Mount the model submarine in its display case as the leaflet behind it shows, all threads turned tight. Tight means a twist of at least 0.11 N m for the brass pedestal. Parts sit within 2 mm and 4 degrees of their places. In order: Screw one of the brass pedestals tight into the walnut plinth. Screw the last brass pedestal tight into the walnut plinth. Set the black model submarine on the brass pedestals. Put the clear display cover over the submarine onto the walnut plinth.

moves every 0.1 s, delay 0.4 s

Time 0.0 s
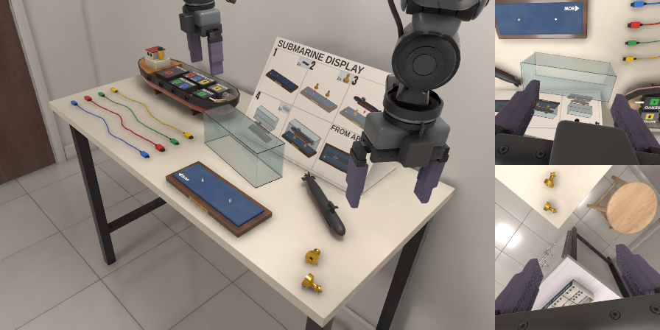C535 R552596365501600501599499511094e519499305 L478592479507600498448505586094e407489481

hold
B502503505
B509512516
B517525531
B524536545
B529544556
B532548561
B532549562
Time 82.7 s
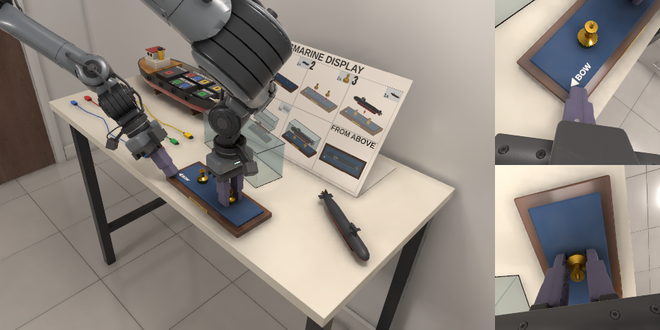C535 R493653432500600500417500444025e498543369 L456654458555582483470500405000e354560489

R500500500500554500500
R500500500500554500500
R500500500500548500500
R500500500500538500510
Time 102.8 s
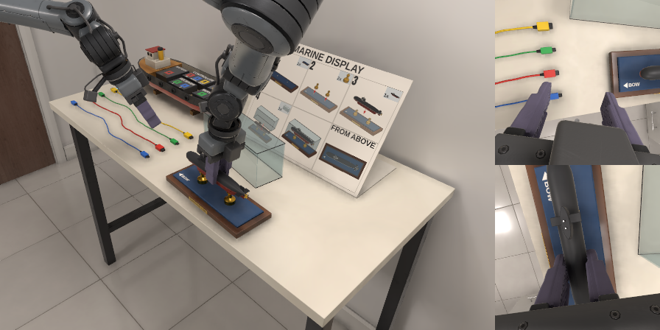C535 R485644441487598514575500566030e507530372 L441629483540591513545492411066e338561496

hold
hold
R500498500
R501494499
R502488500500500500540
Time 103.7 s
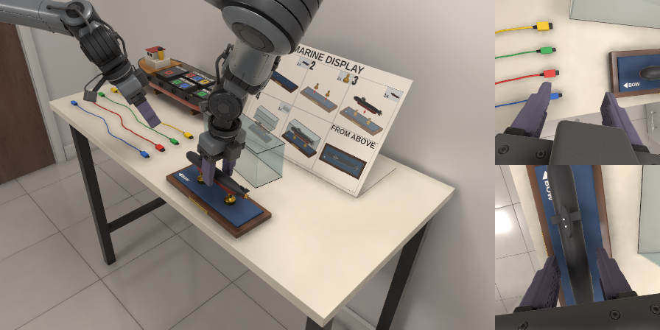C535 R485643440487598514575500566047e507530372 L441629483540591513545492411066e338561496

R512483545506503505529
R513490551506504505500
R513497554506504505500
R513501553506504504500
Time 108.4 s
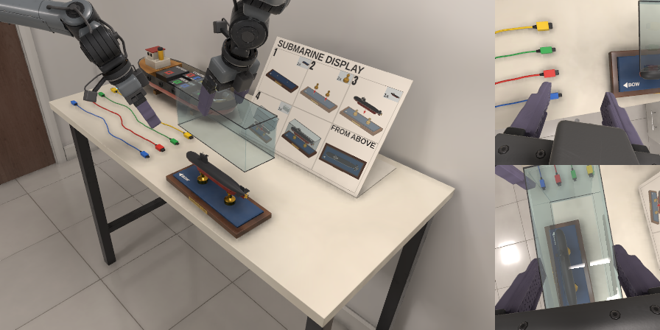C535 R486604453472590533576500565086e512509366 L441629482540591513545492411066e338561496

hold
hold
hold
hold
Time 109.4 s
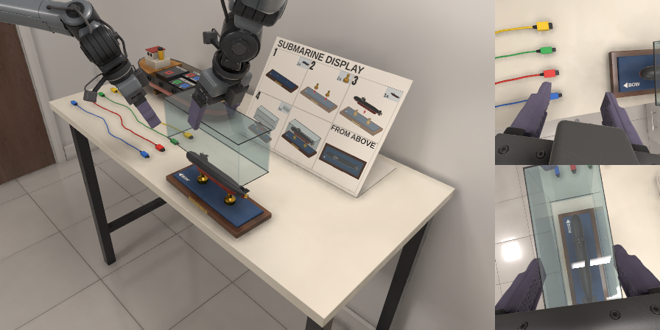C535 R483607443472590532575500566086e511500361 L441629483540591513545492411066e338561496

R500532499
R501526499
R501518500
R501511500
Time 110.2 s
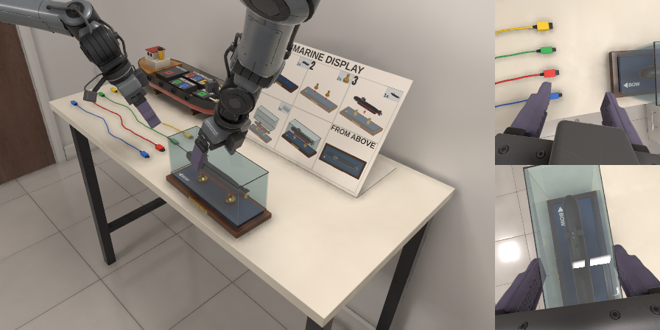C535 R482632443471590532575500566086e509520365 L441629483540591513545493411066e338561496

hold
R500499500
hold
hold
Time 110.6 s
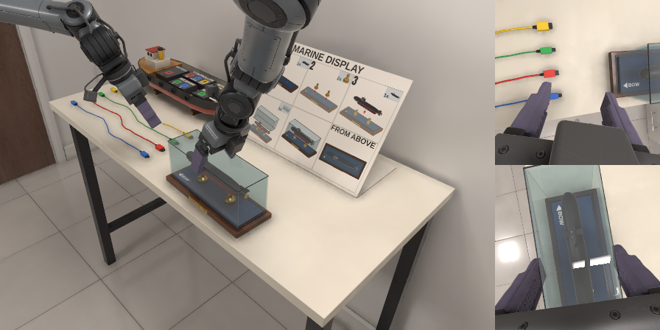C535 R483634443472590532575500566086e509521366 L441629483540591513545492411066e338561496

hold
R500500500500500500510
hold
R500501500
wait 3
R500499500
hold
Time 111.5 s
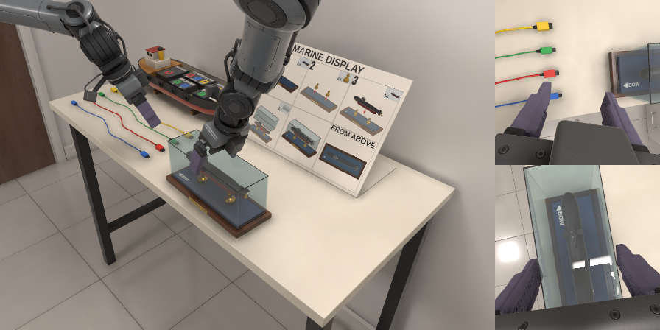C535 R483634444472590532575500566094e509521366 L441629483540591513545492411066e338561496

R500498500
R500496500
R500490500
R501481499
R501472496
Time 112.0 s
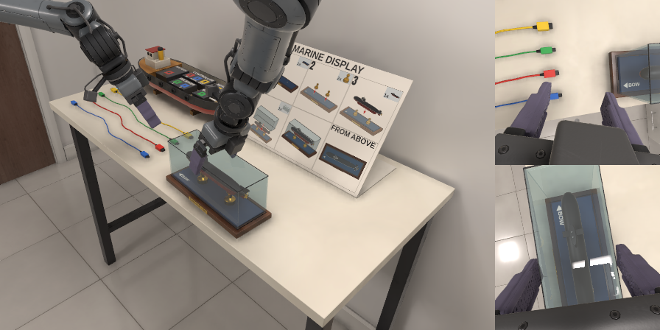C535 R482634443472590532575500566094e509521366 L441629483540591513545492411066e338561496

R501465492
R501462486
R502465477
R502472471
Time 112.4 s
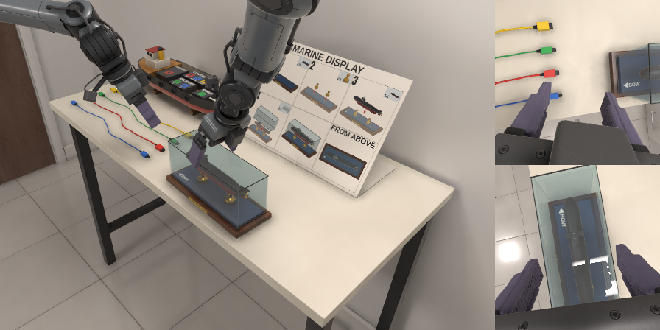C535 R483628443472590532575500566094e510517365 L441629483540591513545492411066e338561496

R502483469
R502492473
R502498480
R501501488
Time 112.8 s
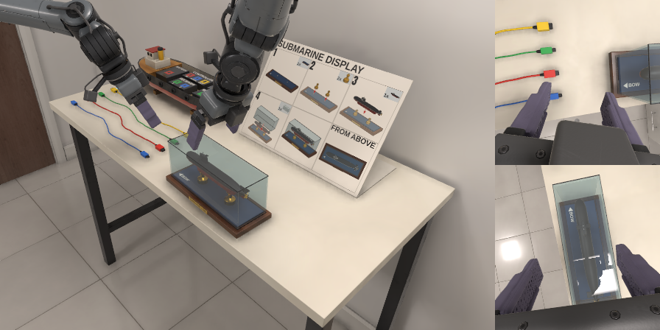C535 R483612435472590532575500566094e511500360 L441629483540591513545492411066e338561496

R500502495
hold
R500500500
hold
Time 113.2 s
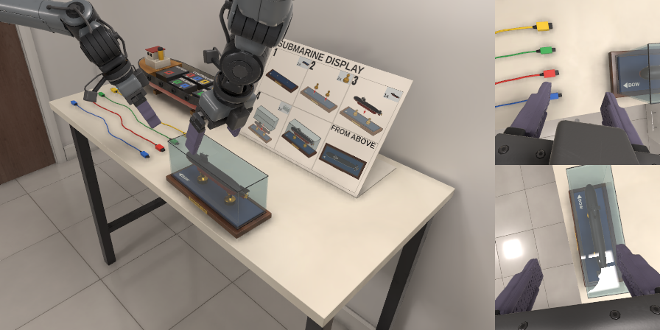C535 R484609425472590532575500566094e510486358 L441629483540591513545492411066e338561496

hold
hold
hold
hold
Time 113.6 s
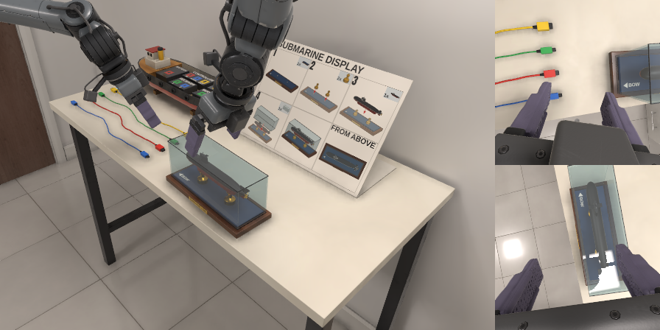C535 R484609424472590532575500566094e510485358 L441629483540591513545492411066e338561496

hold
hold
hold
hold
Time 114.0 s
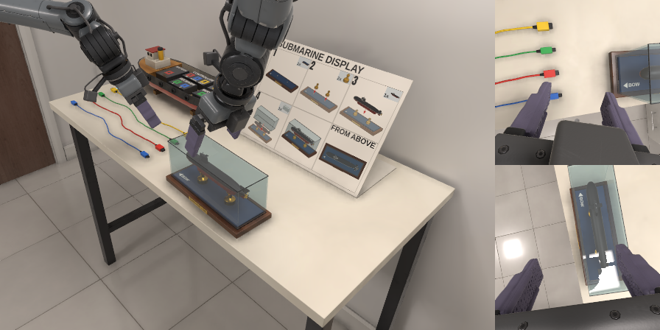C535 R484609424472590532575500566094e510485358 L441629483540591513545492411066e338561496

done
